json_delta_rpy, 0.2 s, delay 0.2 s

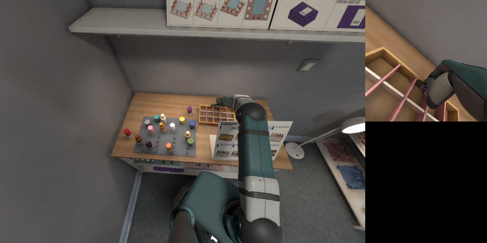R 686 348 41, -1 0 -100, 88 47 -1, 0, tips 21 44 80, 18 43 122, 6 44 74. Base. Head 35 58. Camera -5 212 850, 43 31 -85, 58 -82 0

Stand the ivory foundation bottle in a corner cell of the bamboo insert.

{"arm": {"position": {"x": 18.6, "y": 10.3, "z": -0.6}}}
